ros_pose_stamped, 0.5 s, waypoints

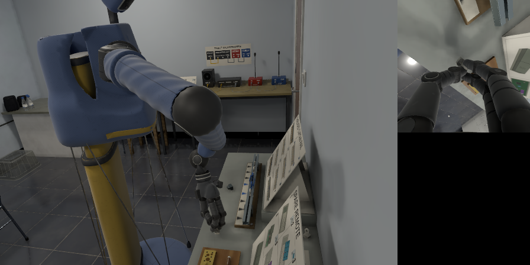R 363 -497 51, 10 -38 -92, 52 -77 38, 0, tips 0 -4 174, 15 7 177, -15 4 175. Base. Camera 287 -1400 798, 6 93 -37, 99 -10 -10
pose: {position: {x: 0.3632, y: -0.4966, z: 0.0510}, orientation: {x: 0.940, y: 0.275, z: -0.007, w: 0.202}}
gripper: {position: 0.0000}
thumb: {thumb_x: 0.0000, thumb_y: -0.0040, thumb_z: 0.1741}
index: {index_x: 0.0152, index_y: 0.0071, index_z: 0.1773}
middle: {middle_x: -0.0152, middle_y: 0.0045, middle_z: 0.1753}
base: {forward: 0.0000, left: 0.0000, turn_left: 0.000}

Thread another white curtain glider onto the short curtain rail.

pose: {position: {x: 0.4507, y: -0.5254, z: 0.0910}, orientation: {x: 0.962, y: 0.183, z: -0.028, w: 0.200}}
thumb: {thumb_x: 0.0000, thumb_y: 0.0177, thumb_z: 0.1610}
index: {index_x: 0.0152, index_y: -0.0114, index_z: 0.1677}
middle: {middle_x: -0.0152, middle_y: -0.0096, middle_z: 0.1677}
base: {forward: -0.0001, left: 0.0000, turn_left: 0.000}
